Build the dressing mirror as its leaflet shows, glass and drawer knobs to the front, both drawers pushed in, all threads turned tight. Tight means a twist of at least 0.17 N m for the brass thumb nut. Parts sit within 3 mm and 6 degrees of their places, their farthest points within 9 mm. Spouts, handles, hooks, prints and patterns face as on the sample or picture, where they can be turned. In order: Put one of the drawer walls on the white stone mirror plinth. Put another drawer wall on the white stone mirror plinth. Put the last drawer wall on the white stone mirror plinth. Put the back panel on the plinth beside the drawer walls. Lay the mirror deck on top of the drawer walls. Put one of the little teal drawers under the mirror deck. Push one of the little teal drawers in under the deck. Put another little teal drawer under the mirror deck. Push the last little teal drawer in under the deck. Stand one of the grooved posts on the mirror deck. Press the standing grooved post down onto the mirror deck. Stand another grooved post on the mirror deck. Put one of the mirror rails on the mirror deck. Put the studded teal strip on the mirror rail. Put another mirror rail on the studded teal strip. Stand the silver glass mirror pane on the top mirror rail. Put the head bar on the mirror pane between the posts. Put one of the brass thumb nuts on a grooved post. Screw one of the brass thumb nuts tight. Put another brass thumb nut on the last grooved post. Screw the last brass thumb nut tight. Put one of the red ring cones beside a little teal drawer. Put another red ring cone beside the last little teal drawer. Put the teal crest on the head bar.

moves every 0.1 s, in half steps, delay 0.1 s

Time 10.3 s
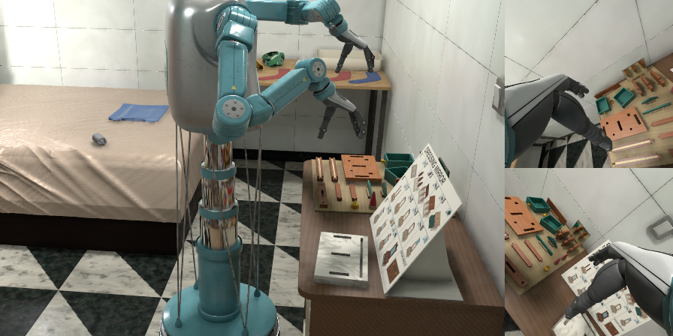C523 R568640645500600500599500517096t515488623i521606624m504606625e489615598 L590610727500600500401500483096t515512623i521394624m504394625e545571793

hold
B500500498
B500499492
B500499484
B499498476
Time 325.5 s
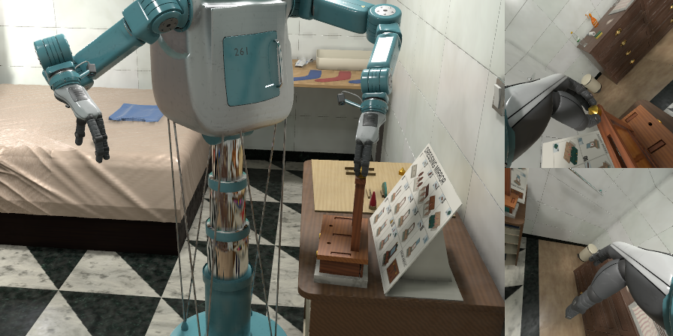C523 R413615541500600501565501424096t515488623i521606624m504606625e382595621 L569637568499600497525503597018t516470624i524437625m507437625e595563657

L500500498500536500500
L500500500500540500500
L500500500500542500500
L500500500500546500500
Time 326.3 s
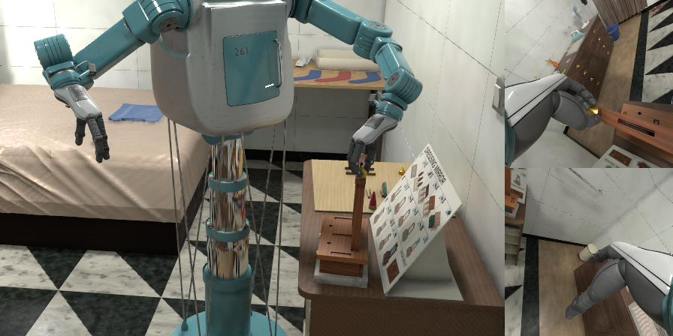C523 R414615541500600501565501424096t515488623i521606624m504606625e382595621 L569637568497600498582504557018t516470624i524437625m507437625e583573648

L500500500500536500500
L500500500500518498500
L502500500500506498500
hold
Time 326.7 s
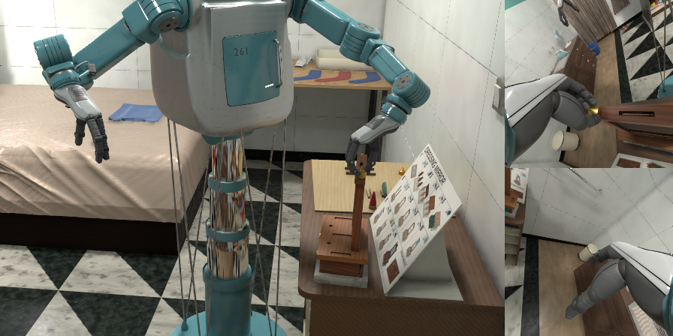C523 R413615541500600501565501424096t515488623i521606624m504606625e382595621 L569637568496600498590504542018t516470624i524437625m507437625e575572641

hold
L502500500500488500500t499493498i499503499m500504499
L502500500500474500500t499498500i500501500m500501500e549500537
L502500502500458500500t500501500i500499500m500499500
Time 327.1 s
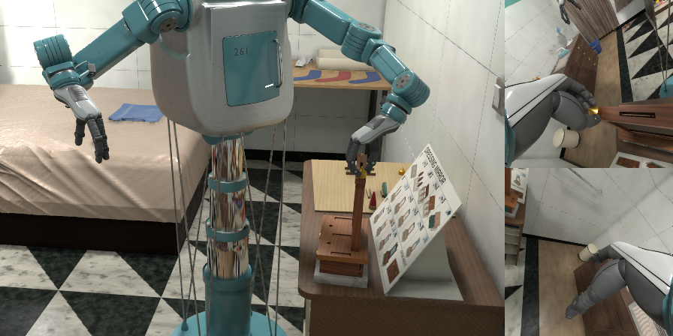C523 R413615541500600501565501424096t515488623i521606624m504606625e382595621 L569637568497600498588504548018t515470624i524437625m507436625e577573642

L504498501500446500500t501501500i500498500
L502498500500442500500t501502500i500498500m500499499
L500498500500444500500t501502500i500497500m500498500
L498500500500450502500t501503500i500497500m500497500e530470524
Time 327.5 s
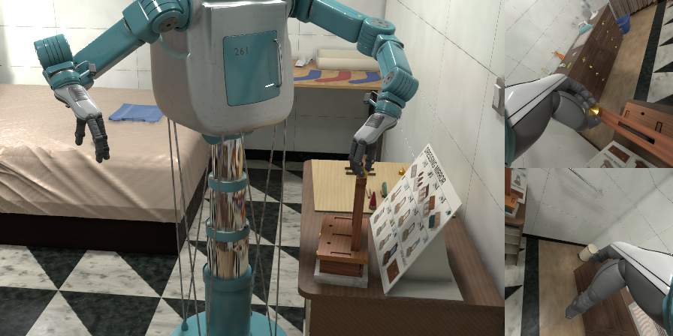C523 R414615541500600501565501424096t515488623i521606624m504606625e382595621 L570636568498600498564503577023t515472624i524435625m507435625e589571653

L498500500500454502500m500497500
L498500500500458500500t500502500
L500500500500460500500i500499500
L500500500500462502500t499501500
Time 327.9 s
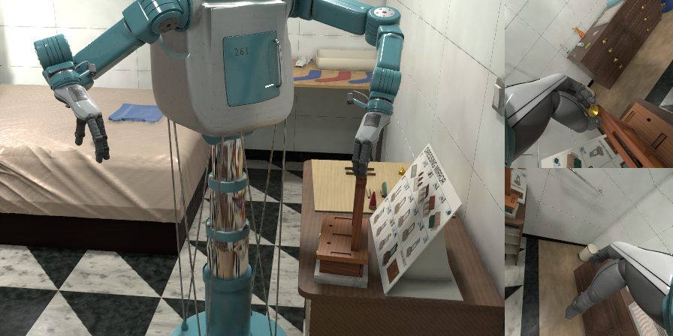C523 R413615541500600501565501424096t515488623i521606624m504606625e382595621 L570637568499600497532503595028t516475624i524432625m507431625e594562656

L498500500500462502500
L498500500500460500500
L498500500500456500500
L500500500500448500500
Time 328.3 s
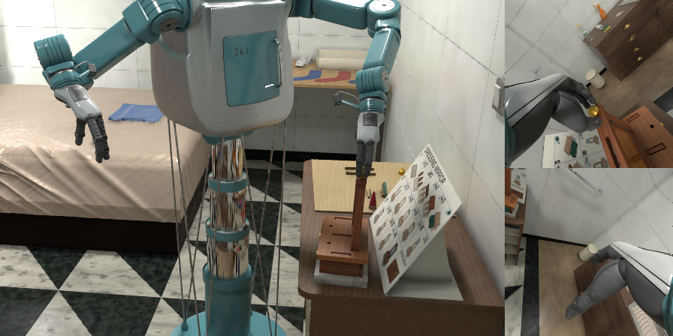C523 R413615541500600501565501424096t515488623i521606624m504606625e382595621 L569637568500600497508503600029t515475624i524431625m507431625e594559656

L500498498500438500500
L500498498500426500500e482520483
L500500498500418500500
L500500498500414500500
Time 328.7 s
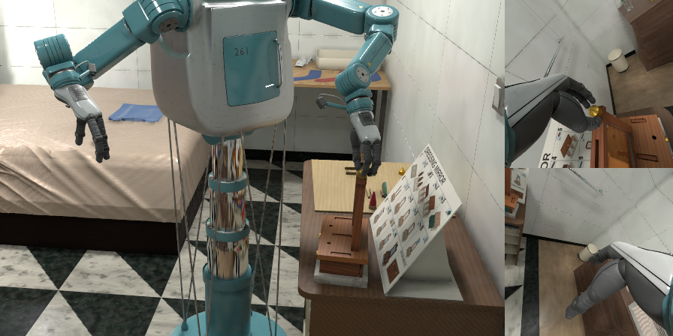C523 R414615541500600501565501424096t515488623i521606624m504606625e382595621 L570636568501600497461503592029t515475624i524431625m507431625e592563654

L500500498500412498500
L498500498500412498500e438520448
L498502500500414500500
L498500498500416500500
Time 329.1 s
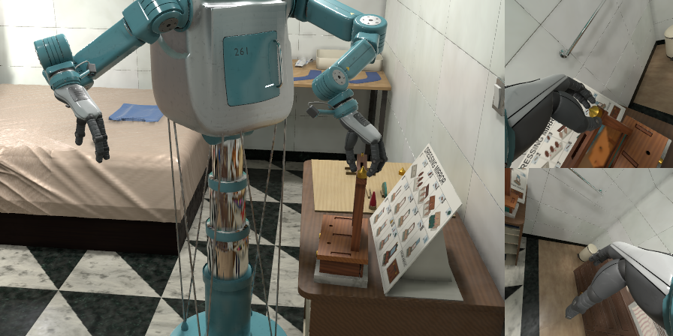C523 R413615541500600501565501424096t515488623i521606624m504606625e382595621 L570636567503600498410503544029t515475624i524431625m507431625e579569642

L498500498500422500500e420542462
L498500500502440500500
L501504504502460500500
L502500502500482498500
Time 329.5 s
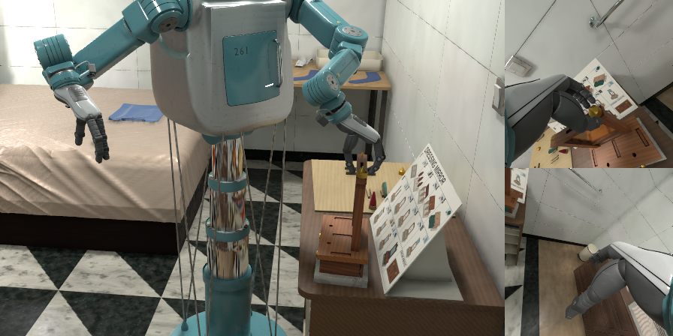C523 R413615541500600501565501424096t515488623i521606624m504606625e382595621 L569636568503600500400503503029t515475624i524431625m507431625e567574637

hold
L500500500
L500500500500500500500
Lt500497500i500502500m499503500
L502500498t500495500i500504500m499505500
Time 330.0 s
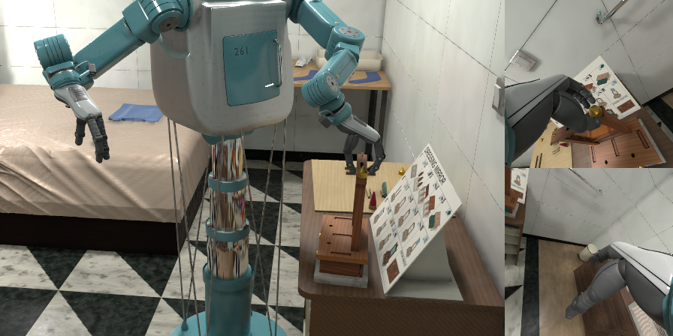C523 R413615541500600501565501424096t515488623i521606624m504606625e382595621 L569636568503600500400503498028t515475624i524432625m507432625e565575636

L502500498500502500500t500495500m500505500
L502500500500504500500t500496500i500504500m500505500
L502500500500504500500t500501500i500504500m501500500
L502500500500504500500i500504500m500499500
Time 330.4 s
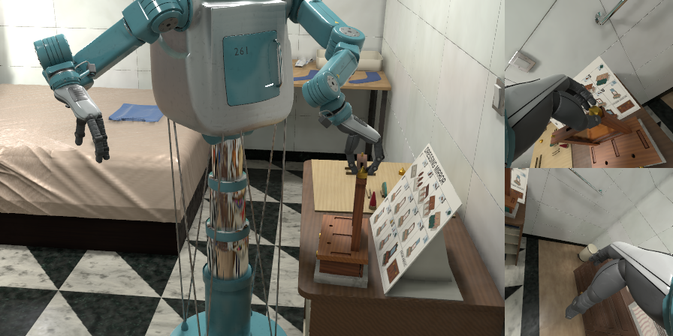C523 R413615541500600501565501424096t515488623i521606624m504606625e382595621 L570636567503600500400503500020t515472625i524436625m506436626e565575636

L500500500500506500500t500495499i499500500m500502499
L498502500500516500500t501490498i499501500m499505499
L500502500500526500500t500492498i499500499m500504499
L500502502500546500500i500502499
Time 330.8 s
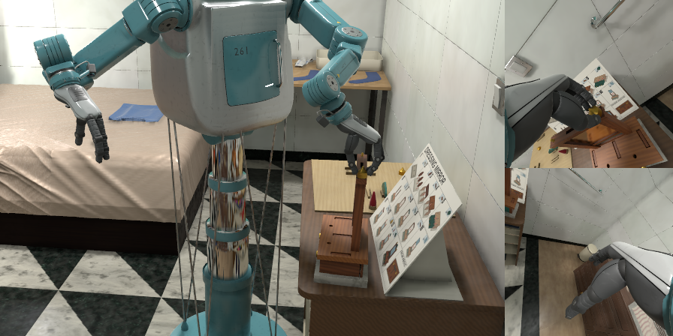C523 R413615541500600501565501424096t515488623i521606624m504606625e382595621 L569636567503600500401503511019t516470624i524436625m506437625e568575638

L500502502500564500500t500493498i500503499m500504498
L500502502500576500500t499492498i499504499m500505498
L498502502500582502500t499490498i499504499e570484548
L498502502500584502500
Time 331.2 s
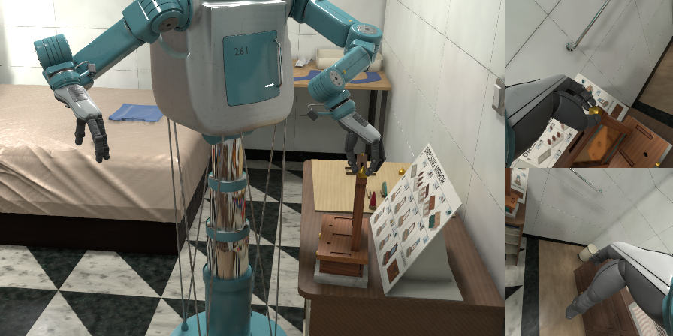C523 R413615541500600501565500424096t515488623i521606624m504606625e382595621 L569637568503600498415504553018t516470624i524437625m506437625e579574644

L498502502500584500500
L498502502500584500500e546478543
L500502502500582502500
L500502500500576502500
